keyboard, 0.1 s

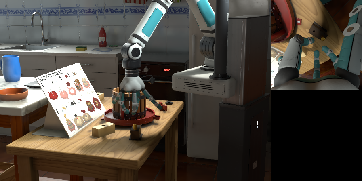R -20 454 1596, 0 100 0, -45 0 -89, 34, tips 0 -25 146, 111 -36 130, 14 20 147, -15 20 147, -113 -37 129. Base. Camera 578, 0 23 97, 100 2 0

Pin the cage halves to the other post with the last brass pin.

> d2 f5 s7 e5
